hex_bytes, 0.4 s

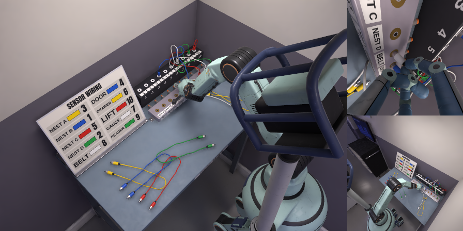R 51 1172 1058, -19 65 73, -21 -76 62, 14, tips 0 28 101, 7 4 142, -8 5 142. Base. Camera 1240, 0 80 60, 100 0 0

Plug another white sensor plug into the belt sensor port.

80778984C7FD7F57F6E1880080C7FF8017FD7FB7FC7F17FF800800800
